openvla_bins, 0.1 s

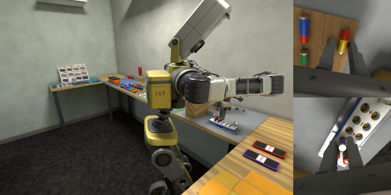R 483 127 924, 3 94 33, -16 33 -93, 18. L 571 84 1145, 3 94 33, -73 25 -64, 24. Base. Camera 498, -4 -94 -33

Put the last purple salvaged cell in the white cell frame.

128 128 128 128 128 128 63 128 128 128 128 128 128 1 128 128 128
